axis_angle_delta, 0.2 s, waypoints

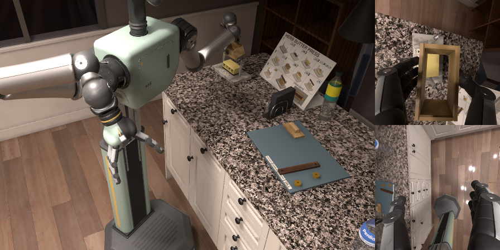R 380 -385 451, 43 8 -90, -38 -89 -26, 126, tips 0 -75 145, 23 74 147, 0 74 147, -23 74 147. L -16 840 201, -13 42 -90, 40 85 34, 69, tips 0 46 145, 23 -41 147, 0 -41 147, -23 -41 147. Base. Camera 922 -891 1187, -45 63 -63, 81 59 1

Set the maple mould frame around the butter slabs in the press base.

right position: -0.1 0.1 0.1; index: 0.0 0.0 0.0; middle: 0.0 0.0 0.0
left position: -0.4 1.2 -1.9; rotation: -0.63 0.75 0.21 8.3; gripper: 5.4; thumb: 0.0 -1.6 -0.2; index: 0.0 1.0 -0.1; middle: 0.0 0.9 -0.1; ring: 0.0 1.0 -0.1
base: 0.0 0.0 0.0
